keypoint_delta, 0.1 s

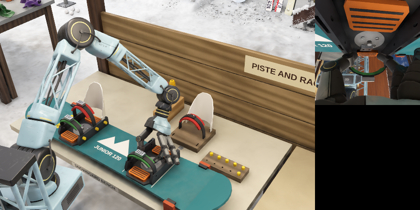R -106 1127 1215, -35 76 -54, 82 -4 -58, 56, tips 0 -41 176, 30 125 157, 0 38 178, -30 123 158. Base. Camera 1239, -4 58 81, 100 6 0

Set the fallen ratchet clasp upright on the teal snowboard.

R501500498498500503497500500t500500500i500500500m500500500r500501499 B500500500
